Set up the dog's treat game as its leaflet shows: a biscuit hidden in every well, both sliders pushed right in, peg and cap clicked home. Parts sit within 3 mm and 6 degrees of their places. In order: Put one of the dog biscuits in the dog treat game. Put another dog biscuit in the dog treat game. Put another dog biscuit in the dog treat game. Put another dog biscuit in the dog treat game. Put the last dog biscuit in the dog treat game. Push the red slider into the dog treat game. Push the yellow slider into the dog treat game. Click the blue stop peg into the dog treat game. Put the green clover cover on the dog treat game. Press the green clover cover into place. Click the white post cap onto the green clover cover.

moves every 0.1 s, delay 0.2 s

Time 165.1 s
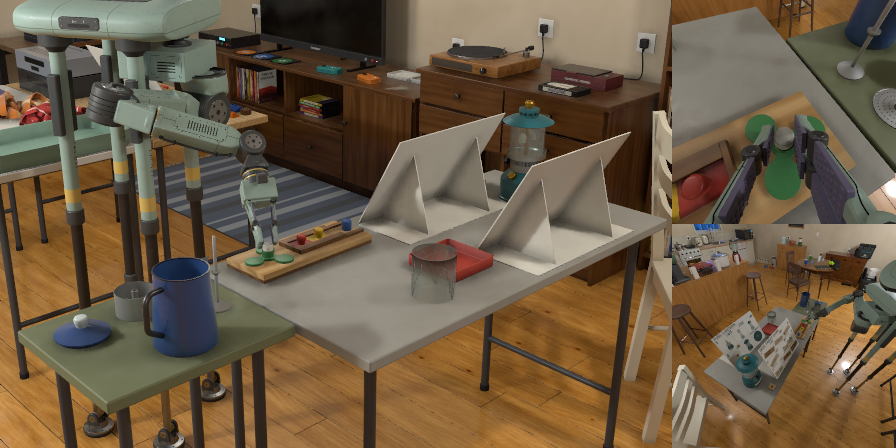C522 R459714764519571432404500474024e361642806

hold
R500501501
hold
hold
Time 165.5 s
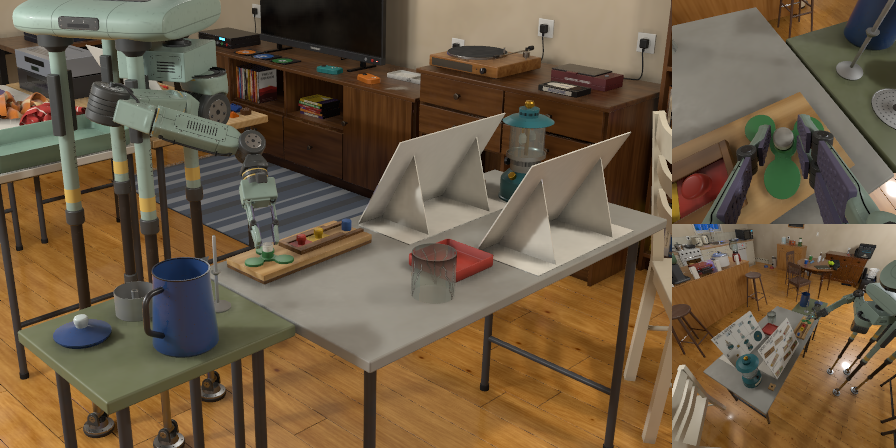C522 R459714765519571432404500474034e361642806

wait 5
R500501500
hold
hold
hold
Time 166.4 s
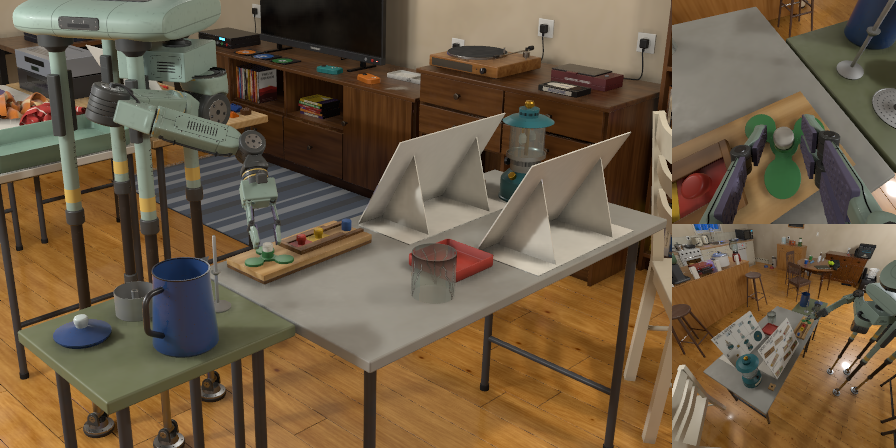C522 R459714765519571432404500474040e361642806

R499489502500500500540
R499478504500500500540
R498470508499500500540
R497467511500500500540e490496509
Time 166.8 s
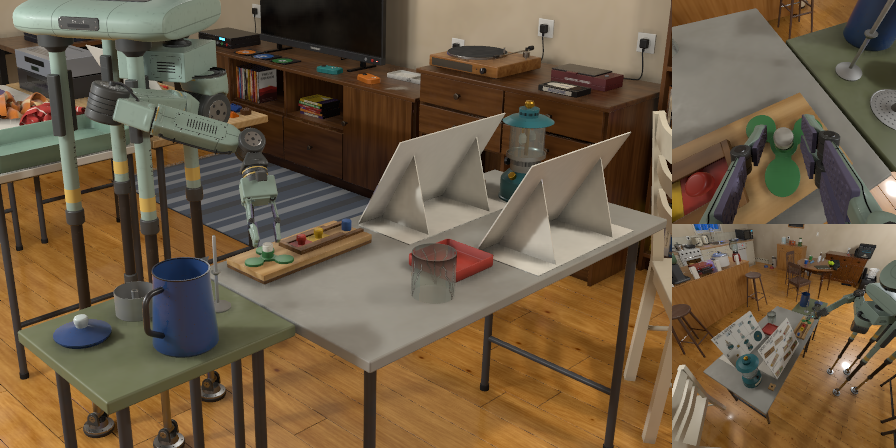C522 R459711765519571432404500474041e361641806

R496466513500500500540e488498509
R496467512500500500540e491491510
R497467513500500500540e493489510
R496468513500500500540e493502506
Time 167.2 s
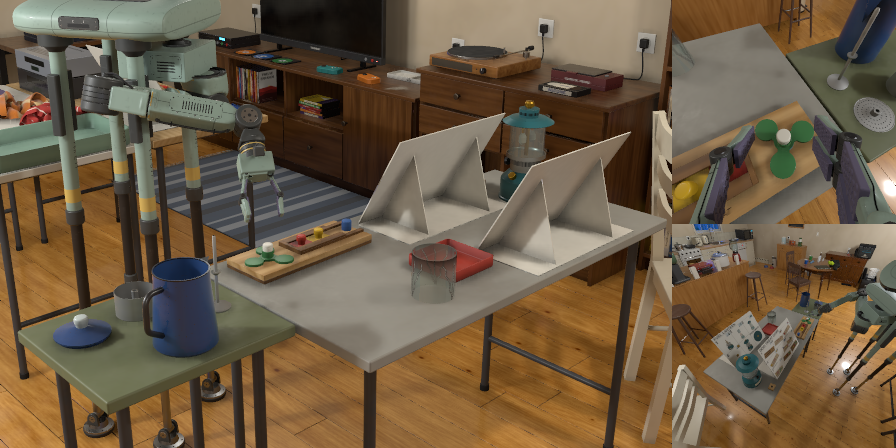C522 R457697770519571432404500473072e357637810

R497475510500500500534e494504503
R498482506
R499491503
hold
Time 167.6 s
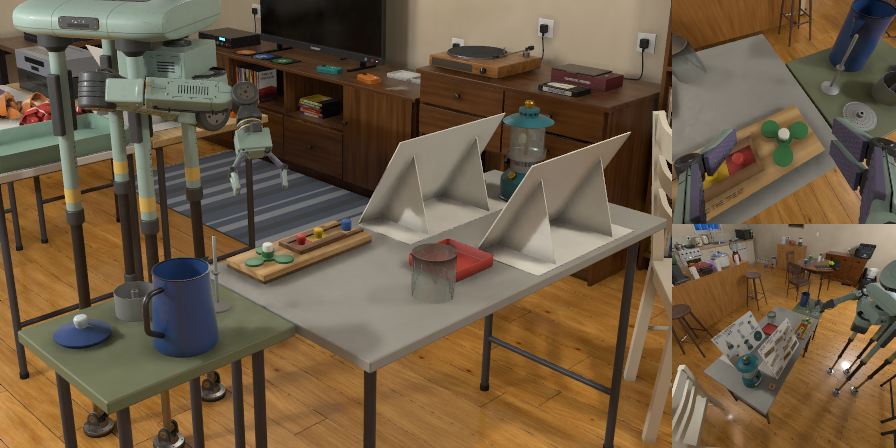C522 R456685775519571432404500473107e354636813

hold
hold
hold
hold
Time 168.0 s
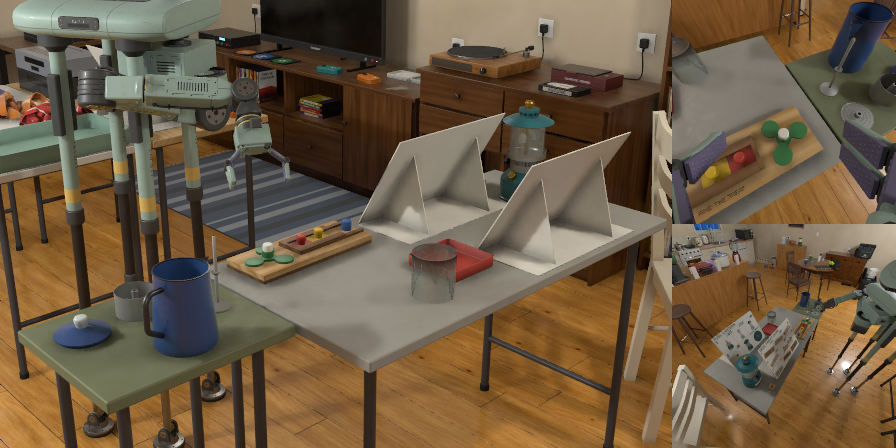C522 R456683776519571432404500473119e354635814

hold
hold
hold
hold
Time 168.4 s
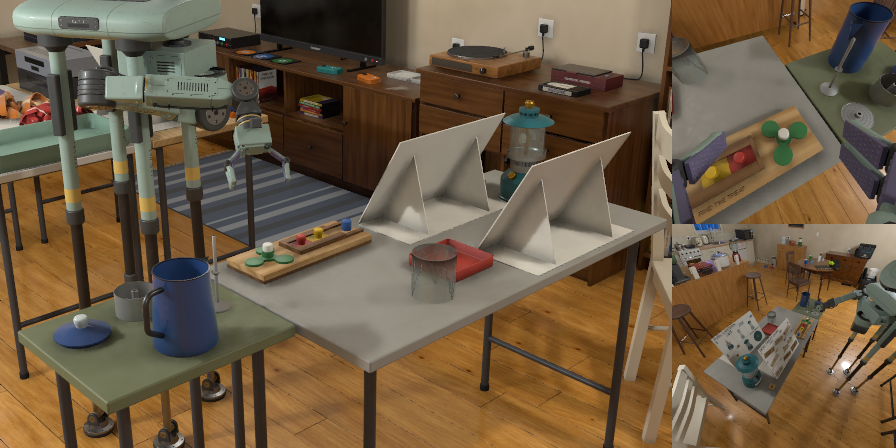C522 R456683776519571432404500473119e354635814

hold
